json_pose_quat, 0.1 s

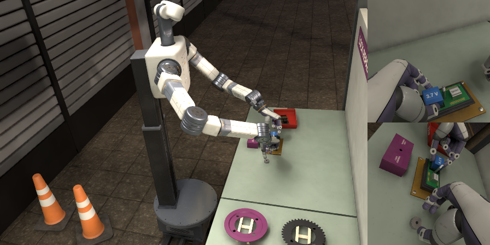R 543 -318 53, -1 0 -100, 43 90 0, 32, tips 15 23 124, 24 70 125, 6 71 125, -10 40 66, -21 39 59. L 590 -157 66, 2 -49 -87, -98 18 -12, 14, tips 15 -26 124, 16 -66 125, 6 -45 63, -10 -43 56, -22 -42 51. Base. Camera 462 -1702 1101, -19 84 -51, 98 15 -13
{"right": {"position": [0.543, -0.318, 0.053], "rotation": [0.003, -0.221, -0.975, 0.000], "gripper": 0.032, "thumb": [0.015, 0.023, 0.124], "index": [0.024, 0.070, 0.125], "middle": [0.006, 0.071, 0.125], "ring": [-0.010, 0.040, 0.066], "little": [-0.021, 0.039, 0.059]}, "left": {"position": [0.590, -0.157, 0.066], "rotation": [0.153, 0.609, -0.751, 0.202], "gripper": 0.014, "thumb": [0.015, -0.026, 0.124], "index": [0.016, -0.066, 0.125], "middle": [0.006, -0.045, 0.063], "ring": [-0.010, -0.043, 0.056], "little": [-0.022, -0.042, 0.051]}, "base": [0.000, 0.000, 0.000]}

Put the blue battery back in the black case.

{"right": {"gripper": 0.033, "ring": [-0.010, 0.041, 0.066]}, "left": {"position": [0.587, -0.159, 0.065], "rotation": [0.160, 0.610, -0.750, 0.200], "gripper": 0.000, "thumb": [0.016, -0.039, 0.121], "index": [0.018, -0.051, 0.121]}}
